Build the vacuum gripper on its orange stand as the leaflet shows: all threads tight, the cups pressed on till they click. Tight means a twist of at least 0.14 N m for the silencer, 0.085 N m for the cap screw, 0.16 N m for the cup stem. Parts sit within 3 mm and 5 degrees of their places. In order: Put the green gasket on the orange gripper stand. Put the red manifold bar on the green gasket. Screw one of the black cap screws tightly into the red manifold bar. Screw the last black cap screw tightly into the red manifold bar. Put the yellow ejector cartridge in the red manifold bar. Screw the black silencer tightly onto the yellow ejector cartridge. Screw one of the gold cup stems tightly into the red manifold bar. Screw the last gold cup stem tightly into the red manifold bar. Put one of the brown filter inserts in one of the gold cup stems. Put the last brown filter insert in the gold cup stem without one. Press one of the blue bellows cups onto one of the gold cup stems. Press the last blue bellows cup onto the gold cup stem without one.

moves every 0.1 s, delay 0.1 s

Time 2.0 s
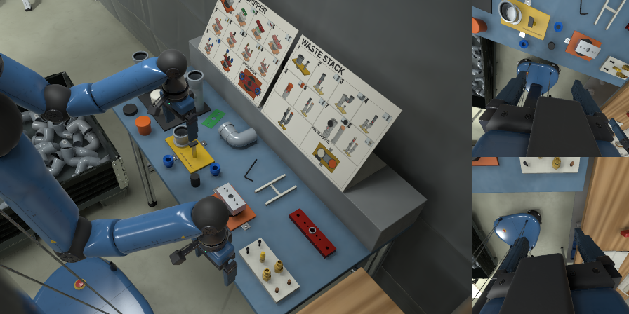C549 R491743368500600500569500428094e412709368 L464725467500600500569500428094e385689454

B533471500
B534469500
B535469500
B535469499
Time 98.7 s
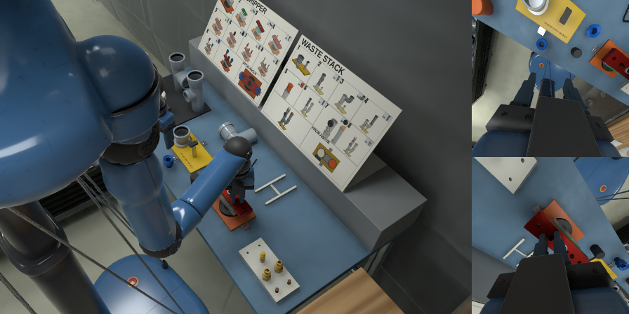C549 R502775439500600500403500477016e458715373 L443751477500600500581500441056e373714444

R500500500500441500500
R500500500500441500500
R500500500500441500500
R500500500500442500500
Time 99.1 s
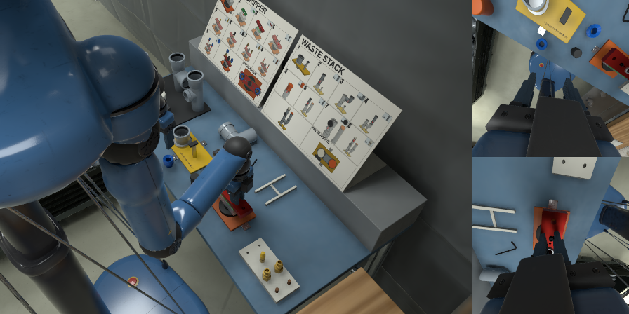C549 R502775439500600500458500409016e458715373 L443751478500600500581500441056e373714444

R500499500500442500500
R500499500500441500500
R500500500500441500500
R500500500500441500500
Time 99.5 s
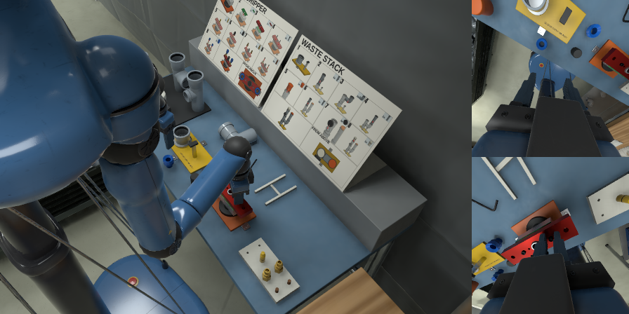C549 R502775439500600500534500406016e458715373 L443751477500600500581500441056e373714444

R500500500500441500500
R500500500500441500500
R500500500500441500500
R500500500500442500500
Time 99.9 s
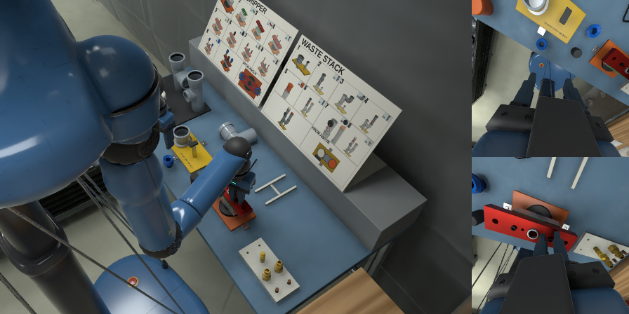C549 R502775439500600500595500468016e458715373 L443751477500600500581500441056e373714444

R500499500500442500500
R500499500500441500500
R500500500500441500500
R499500500500441500500
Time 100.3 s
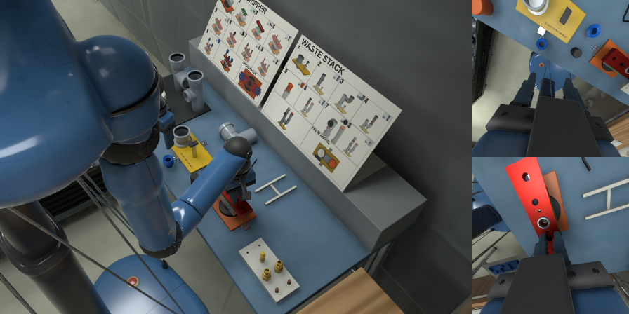C549 R502775439500600500584500554016e458715373 L443751477500600500581500441056e373714444

R500500500500441500500
R500500500500441500500
R500500500500441500500
R500499500500442500491
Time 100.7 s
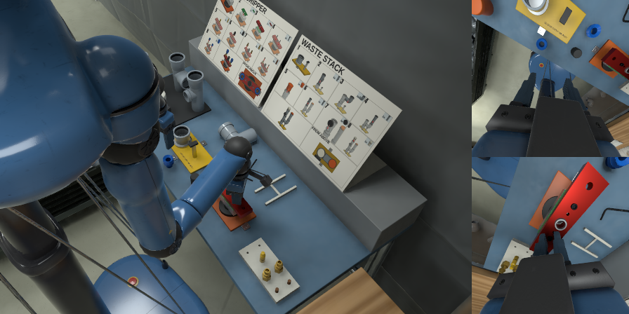C549 R502775439500600500510500599016e458715373 L443751477500600500581500441056e373714444

R500499499500442500500
R500500500501445500484
R500500500501466500500
R500500500500488500500
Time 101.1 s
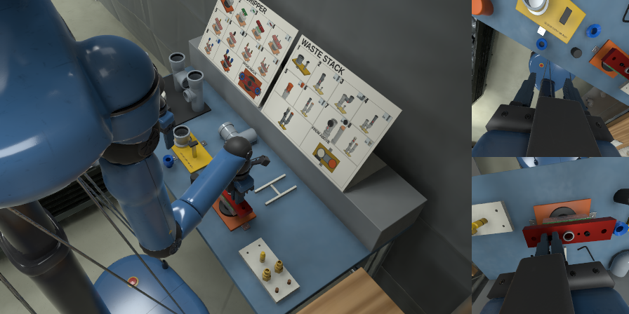C549 R502775439500600500434500575009e458715373 L443751477500600500581500441056e373714444

hold
R500500500500504500500
R500500500500526500500
R500500500500548500500
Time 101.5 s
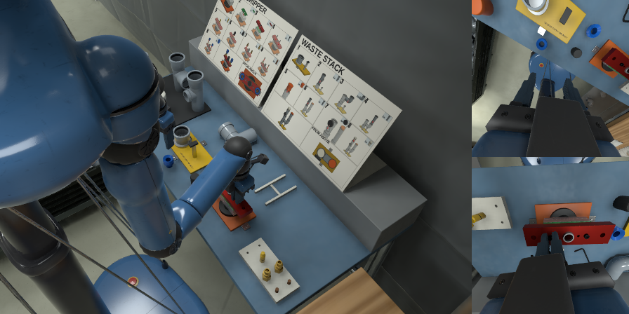C549 R502775439500600500437500577008e458715373 L443751477500600500581500441056e373714444

R500500500500557500500
R499500500500558500500
R499500500500558500500
R499500501500559500500
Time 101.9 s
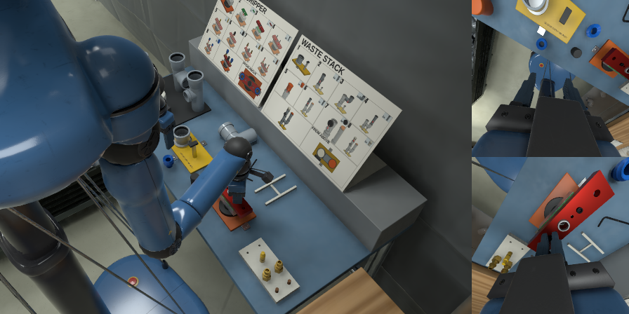C549 R502775439500600500528500596008e458715372 L443751477500600500581500441056e373714444

R499500501500559500500
R500500501500559500500
R500500501500558500500
R500500502500558500500
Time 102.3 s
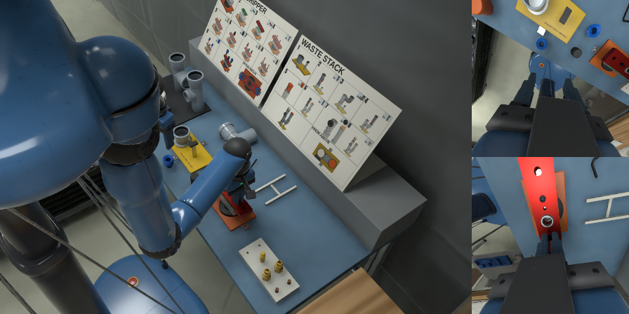C549 R502775439500600500592500538008e457715372 L443751477500600500581500441056e373714444

R500500502500559500500
R501500502501559500500
R501500502501559500500
R501500502500559500500
